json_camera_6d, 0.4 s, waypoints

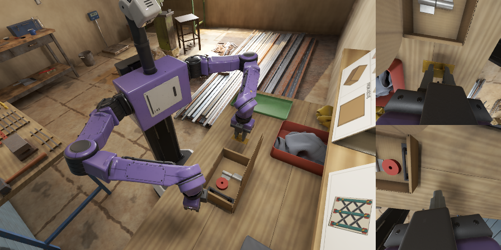R 32 299 659, 13 70 71, -23 71 -66, 0. L 259 58 869, 12 69 72, -82 -34 46, 25. Base. Camera 815, -13 -70 -71
{"right": {"position": [0.032, 0.299, 0.659], "rotation": [0.966, 0.075, -0.248, -0.226, 0.712, -0.664], "gripper": 0.000}, "left": {"position": [0.259, 0.058, 0.869], "rotation": [-0.563, 0.639, -0.523, -0.818, -0.342, 0.462], "gripper": 0.025}, "base": [0.000, 0.000, 0.000]}

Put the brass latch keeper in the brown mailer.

{"right": {"position": [0.032, 0.299, 0.660], "rotation": [0.966, 0.075, -0.248, -0.226, 0.713, -0.664], "gripper": 0.000}, "left": {"position": [0.214, 0.154, 0.838], "rotation": [-0.544, 0.642, -0.541, -0.831, -0.320, 0.455], "gripper": 0.000}, "base": [0.000, 0.000, 0.000]}
